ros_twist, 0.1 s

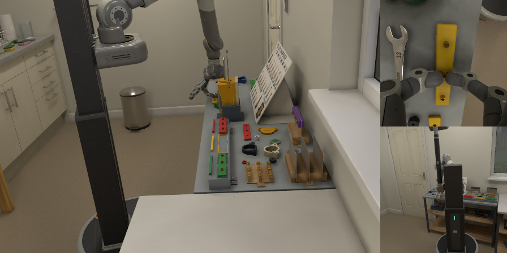R 504 256 783, -3 1 -100, -95 31 3, 2, tips 0 -13 157, 30 123 158, 0 13 159, -30 123 158. Base. Camera 51 -1629 1457, 15 91 -39, 98 -20 -10

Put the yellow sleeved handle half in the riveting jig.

twist: {linear: {x: 0.000, y: 0.000, z: 0.000}, angular: {x: 0.00, y: 0.00, z: 0.00}}
gripper: {position: 0.000}
thumb: {thumb_x: 0.000, thumb_y: 0.029, thumb_z: -0.026}
index: {index_x: 0.000, index_y: -0.023, index_z: 0.017}
middle: {middle_x: 0.000, middle_y: -0.038, middle_z: -0.036}
ring: {ring_x: 0.000, ring_y: -0.018, ring_z: 0.013}
cmd_vel: {linear: {x: 0.000, y: 0.000}, angular: {z: 0.00}}
